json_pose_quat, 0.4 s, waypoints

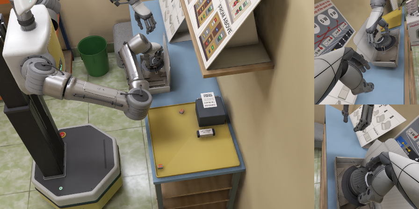R 555 98 890, 1 -1 -100, 69 72 0, 67, tips 11 7 134, 26 91 135, 7 89 135, -11 47 60. L 542 306 934, 5 -7 -100, -63 77 -9, 40, tips 14 -23 134, 25 -79 136, 6 -79 136, -11 -79 132. Base. Camera 455 -1254 2170, 5 64 -77, 99 -15 -6
{"right": {"position": [0.555, 0.098, 0.890], "rotation": [0.005, 0.371, 0.929, -0.003], "gripper": 0.067, "thumb": [0.011, 0.007, 0.134], "index": [0.026, 0.091, 0.135], "middle": [0.007, 0.089, 0.135], "ring": [-0.011, 0.047, 0.060]}, "left": {"position": [0.542, 0.306, 0.934], "rotation": [0.013, -0.335, 0.941, -0.043], "gripper": 0.040, "thumb": [0.014, -0.023, 0.134], "index": [0.025, -0.079, 0.136], "middle": [0.006, -0.079, 0.136], "ring": [-0.011, -0.079, 0.132]}, "base": [0.000, 0.000, 0.000]}

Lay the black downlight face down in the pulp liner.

{"right": {"position": [0.560, 0.117, 0.849], "rotation": [0.006, 0.371, 0.928, 0.001], "gripper": 0.052, "thumb": [0.012, 0.029, 0.132], "index": [0.025, 0.079, 0.134], "middle": [0.007, 0.077, 0.133]}, "left": {"middle": [0.007, -0.078, 0.135]}}
